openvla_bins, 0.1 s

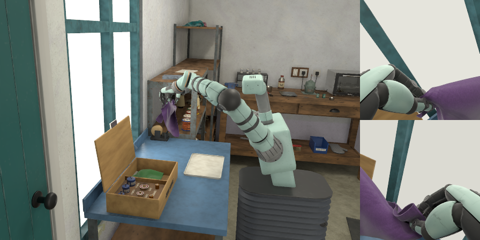R -45 -94 1841, -21 94 -26, -97 -22 -1, 0, tips 13 37 102, 18 47 104, 4 47 104. L -78 -92 1616, -17 77 61, 94 31 -13, 0, tips 13 -33 106, 18 -42 105, 6 -42 107. Base. Camera 758, 3 -96 -28

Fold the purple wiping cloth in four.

128 132 128 123 126 127 0 128 128 128 128 128 128 128 128 128 128 121 128 120 125 133 0 128 128 128 128 128 128 128 128 128 128 128 128
